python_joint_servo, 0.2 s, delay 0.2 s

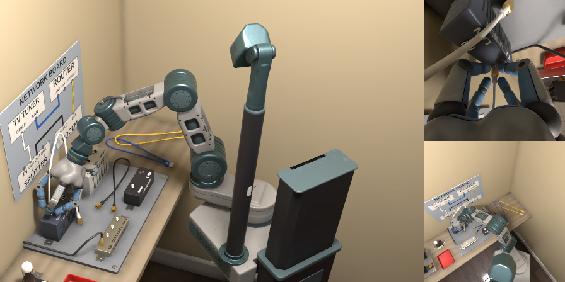R joints -39 -21 13 110 -25 26 -68, 306 576 117, -11 58 -81, -80 43 42, 27, tips 0 -23 157, 23 0 157, 0 23 158, -23 0 157. Torso joints 552. Base. Camera -910 912 1312, 64 -47 -61, -55 -83 7
arm.servo_j([-0.682, -0.370, 0.235, 1.912, -0.439, 0.448, -1.184])
arm.gripper.move(0.027)
arm.move_thumb(0.000, -0.023, 0.157)
arm.move_index(0.023, 0.000, 0.157)
arm.move_middle(0.000, 0.023, 0.158)
arm.move_ring(-0.023, 0.000, 0.157)
torso.move(0.552)
base.move(0.000, 0.000, 0.000)

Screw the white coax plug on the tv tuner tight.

arm.servo_j([-0.699, -0.374, 0.213, 1.941, -0.392, 0.425, -1.145])
arm.gripper.move(0.011)
arm.move_thumb(0.000, -0.014, 0.157)
arm.move_index(0.016, 0.000, 0.157)
arm.move_middle(0.000, 0.014, 0.158)
arm.move_ring(-0.015, 0.000, 0.157)
